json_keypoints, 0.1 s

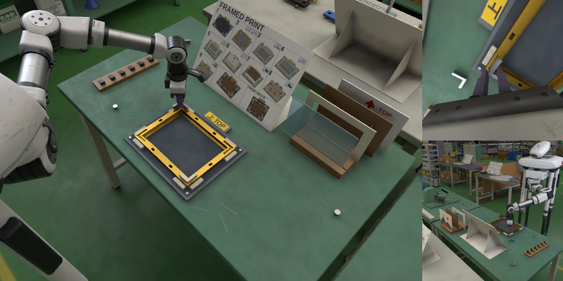R 757 -18 57, -1 -1 -100, -87 -50 1, 19. Base. Camera 91 -531 931, 52 30 -80, 51 -86 1
{"arm": {"points": [758.1, -16.5, 177.4, 774.4, -7.8, 57.2, 740.4, -27.3, 57.6]}, "base": [0.0, 0.0, 0.000]}

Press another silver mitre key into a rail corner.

{"arm": {"points": [759.2, -17.1, 167.7, 767.0, -12.8, 47.6, 750.0, -23.5, 47.8]}}
